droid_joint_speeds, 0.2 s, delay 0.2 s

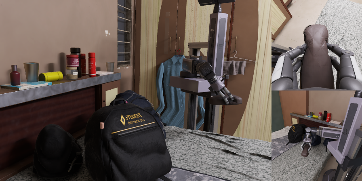R joints -59 5 13 39 -92 -3, 171 497 289, -56 29 -78, 46 89 0, 43, tips 18 -30 146, 18 30 146, -18 29 146, -18 -32 146. Torso joints 620. Camera 1339 1399 583, -48 -86 -18, -88 48 2

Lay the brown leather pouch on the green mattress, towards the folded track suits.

[0.00, -0.003, -0.002, -0.01, 0.00, 0.00, 0.77, 0.000, 0.000, 0.000, 0.000, 0.000, 0.000, 0.000, 0.000, 0.000, 0.000, 0.000, 0.000, -0.096]
